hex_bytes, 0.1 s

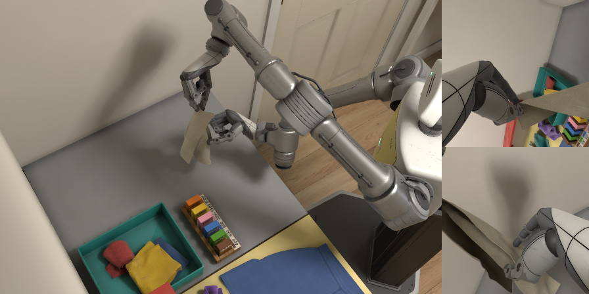R 36 1308 850, -89 21 -40, -41 0 91, 22, tips 14 24 134, 16 78 136, 7 47 80, -11 43 71. L 9 1144 830, 16 71 -68, 94 10 33, 0, tips 18 -45 133, 18 -59 134, 7 -49 67, -11 -46 60. Base. Camera 1504, 5 85 52, 100 -6 0

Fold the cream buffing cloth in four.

8027FA80F800800800D5D80781D7FA8097DF7FA800800800800800800800800800800800800FFF800800800800800800800800800800800800800800800
